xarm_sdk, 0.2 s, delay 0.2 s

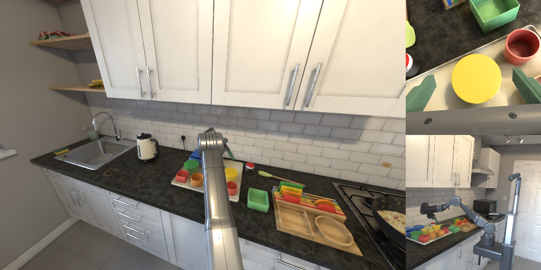R 700 66 154, -19 -60 -77, -92 39 -8, 110. Base. Camera -78 27 691, 88 25 -40, 27 -96 0
arm.set_servo_cartesian([700.4, 65.6, 154.0, -174.4, -39.0, -116.5])
arm.set_gripper_position(850)
base.move(0.0, 0.0, 0.0)

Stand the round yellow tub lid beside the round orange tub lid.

arm.set_servo_cartesian([709.8, 90.1, 139.4, -179.6, -45.0, -108.8])
